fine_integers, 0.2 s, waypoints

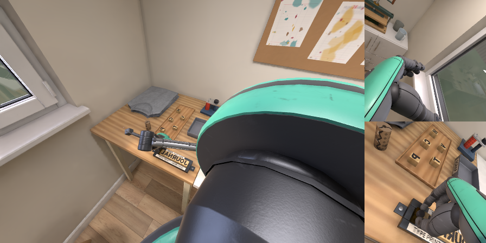R 388 -321 43, 6 2 -100, 22 -98 -1, 6, tips 15 31 125, 16 59 125, 7 45 62, -10 43 56, -22 42 51. L 346 445 625, 94 24 -24, 28 -95 14, 96, tips 15 12 123, 21 -106 124, 4 -106 125, -13 -107 122, -28 -104 102. Base. Head -52 42. Camera 67 -66 608, 43 -59 -68, -79 -61 3
38750,-32088,4273,-31078,-3486,-952,613,1513,3087,12484,1590,5916,12532,660,4485,6249,-1007,4326,5583,-2197,4199,5100,34594,44488,62508,-23756,-4744,-18935,9600,1503,1196,12310,2111,-10564,12424,399,-10618,12530,-1256,-10691,12154,-2816,-10436,10223,0,0,0,-9151,7285

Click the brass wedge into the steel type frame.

38653,-32139,5494,-31063,-3553,-862,627,1515,3044,12433,1488,6074,12531,652,4500,6311,-1017,4352,5558,-2159,4204,5114,34609,44488,62499,-23759,-4742,-18933,9600,1501,1195,12310,2111,-10562,12425,399,-10616,12531,-1257,-10691,12154,-2816,-10435,10223,16,-2,1,-9142,7286
